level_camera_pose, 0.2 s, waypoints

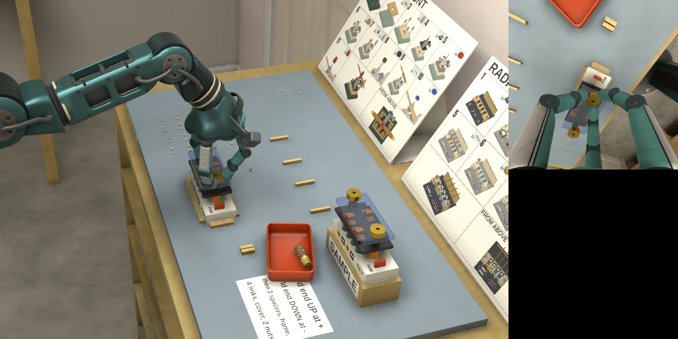R -50 798 1035, 0 100 0, -98 0 -22, 20, tips 0 -19 153, 16 9 153, -16 9 153. Base. Camera 1737, 1 61 80, 100 -2 0
R487699509500600500402500478020t500500500i500500500m500500500 B500500500

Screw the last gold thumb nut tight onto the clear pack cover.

R487700509499600500400499499003t500514492i483490489m519489488
